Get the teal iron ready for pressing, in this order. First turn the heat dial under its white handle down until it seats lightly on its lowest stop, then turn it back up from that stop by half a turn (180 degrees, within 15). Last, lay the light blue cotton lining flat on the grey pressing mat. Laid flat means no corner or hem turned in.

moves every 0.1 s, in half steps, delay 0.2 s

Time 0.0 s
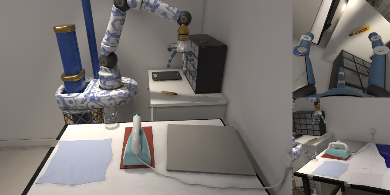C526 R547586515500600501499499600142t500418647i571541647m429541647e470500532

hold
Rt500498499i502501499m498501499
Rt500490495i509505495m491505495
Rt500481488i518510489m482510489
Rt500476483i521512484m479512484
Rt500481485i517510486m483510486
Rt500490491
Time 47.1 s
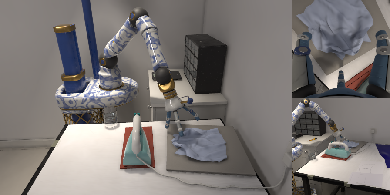C526 R537633442533591474410521461116t500444655i560537652m437536652e490519510

Rt500537479
Rm510494498
Rt500506495m506497499
R499502502496494502500m504498499
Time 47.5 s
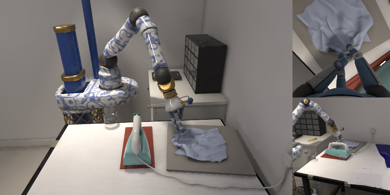C526 R537633442533591474410521461032t500530633i515513656m480510657e490519510

R498504503494488503500
R496508507491480504500m501500499
R495510509487474506500
R496512511486470508500m499500500
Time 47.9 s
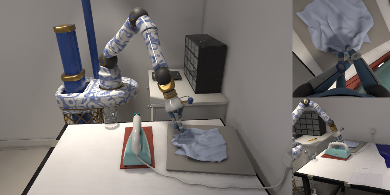C526 R537634442533590473413519455030t500534630i513513656m485508656e489518509

R496512511486468508500
R495514509486468508500
R495514509486470508500
R495514509487474506500
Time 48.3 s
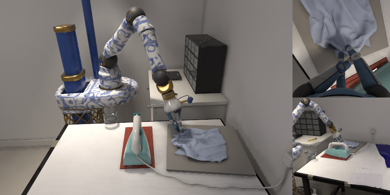C526 R536636444535589471424509436031t500534630i513513656m484508655e484517505

R496514507491478504500
R498518503495486501500
R501520503
R500514500
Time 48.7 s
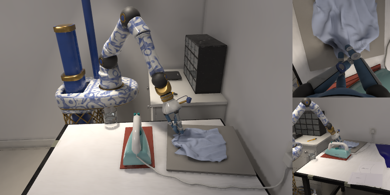C526 R535640446536588471437500423031t500534630i513513656m484508655e478518498

hold
hold
hold
R500502500
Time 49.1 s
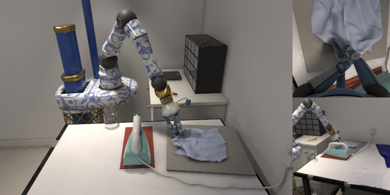C526 R535642446537588470437500422031t500534630i513513656m484508655e476519495

R500506500
R500506500
R500504500
R500504504
R499504506
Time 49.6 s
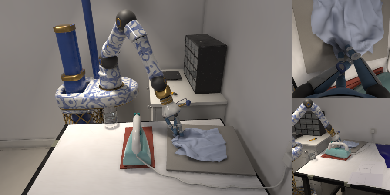C526 R535643446537588471437500422031t500534630i513513656m484508655e476520493

R497502512
R497502521
R495502527
R496502530
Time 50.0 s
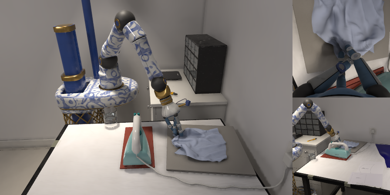C526 R534644448537588470437500422030t500534630i513513656m486508655e473520492

R495500532m497500501
R496500535
R494502534m496500501
R497502533
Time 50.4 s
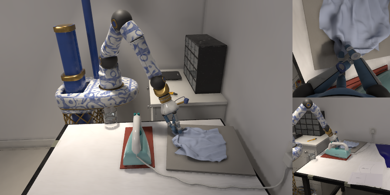C526 R533644455537588470437500422029t500534630i513513656m487508655e470519491

R495502532
R496502535m494499501
R496502535
R495502532
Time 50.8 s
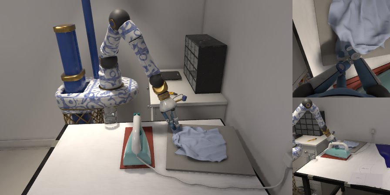C526 R532644462537588470437500422029t500534630i513513656m488508655e468518490

R497502521m493499501
hold
R501502503m492500501
Rm492500501
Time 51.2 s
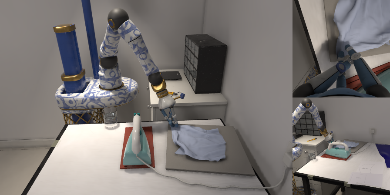C526 R531644467537588470437500422029t500534630i513513656m487508655e467517491

Rm491500501
R500490500
R499472495502502501500m493499501
R499458478499508502500m496500501
R499450455500514500500m503501500
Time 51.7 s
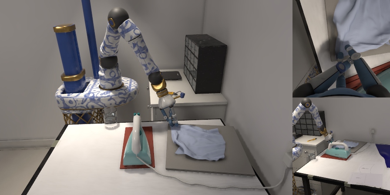C526 R531641467536588471437500422033t500534630i513513656m480507656e467515494

R502458434500516500500m505501500e531480553
R508472416498518496500e517502510
R508484407497518498500e491520464
R503490404498520499500e475528441
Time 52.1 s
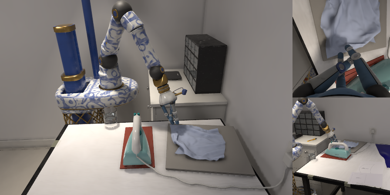C526 R532633454533588466429500430032t500534630i513513656m483509656e472511502

R502494406498520499500
R502504406497522498500
R502510406497522498500
R502512406497522498500
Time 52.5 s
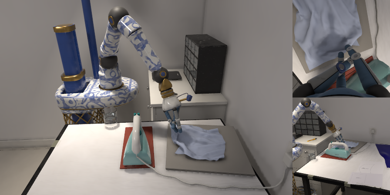C526 R533633434528588461419500441031t500534630i513513656m484508656e468518490

R500524421498516499500
R502542445498510499500
R499546469
R502536489
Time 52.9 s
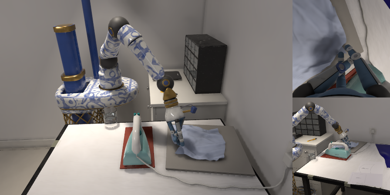C526 R533638418524587457413500451031t500534630i513513656m484508656e469528481

R501520498
hold
hold
hold
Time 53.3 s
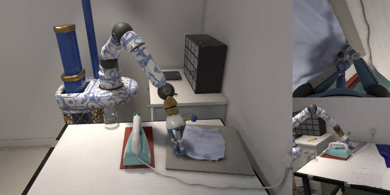C526 R533643416524587457413500451031t500534630i513513656m484508656e472531480

R500502500m500500499
R500506500
R500506500
hold
R499502497
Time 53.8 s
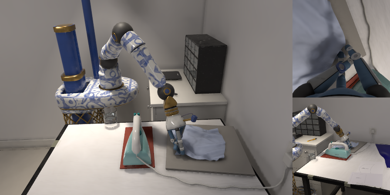C526 R533644416524587456413500451029t500534630i513513656m486508655e472532480

R496500495m498500501
R492500490
R488502486m497501501
R483502481m497502501
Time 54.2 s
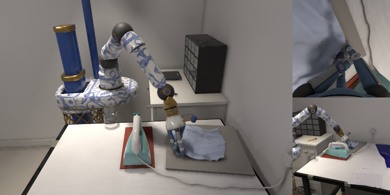C526 R532644416524587456413500451029t500534630i513513656m486506654e472532480

R483500478m496503502
R479500476m496504502
R478502475m496505502
R478502475m495506501
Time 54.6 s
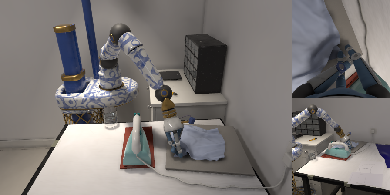C526 R529644412524587457413500451029t500534630i513513656m487505655e468533477

R479502473m493507502
R480500474
R479500476
R483502481m494506501
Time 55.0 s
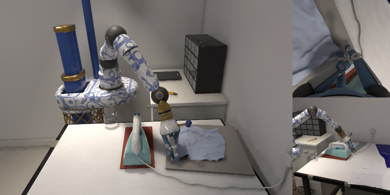C526 R525644407524587457413500451029t500534630i513513656m486507655e463535474

Rm493506501
Rm494506501
R498502499m495505500
Rm495505500
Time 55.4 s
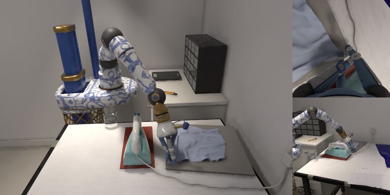C526 R523644404524587457413500451029t500534630i513513656m486507656e461536473

R500492500m494505500
R504474505498498499500m494505500
R520460509497496498500m497501500
R544456516495492497500m500499499
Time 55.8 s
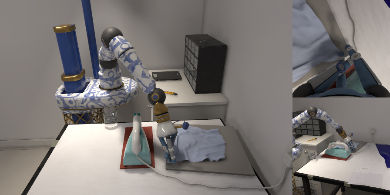C526 R523642404525587456413500451030t500534630i513513656m487509656e461534474

R564464521495490497500m500498499
R576476524495490497500m501498499
R583488525495490497500m494502501
R584494526495488497500
